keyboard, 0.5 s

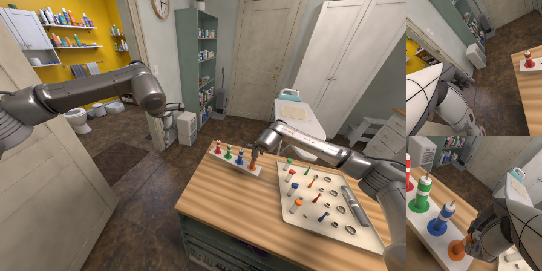R 293 549 566, 0 100 1, 33 -1 94, 17, tips 16 34 134, 25 66 135, 7 68 135, -11 46 60. L -143 325 483, 0 100 0, 8 0 -100, 104, tips 9 10 133, 25 -112 135, 6 -113 135, -11 -113 131. Base. Camera 662, 0 57 82, 100 0 0

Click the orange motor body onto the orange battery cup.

R> f12 x15 thumb 2 1 0 index 0 -1 -1 middle 0 1 1 L> a1 s1
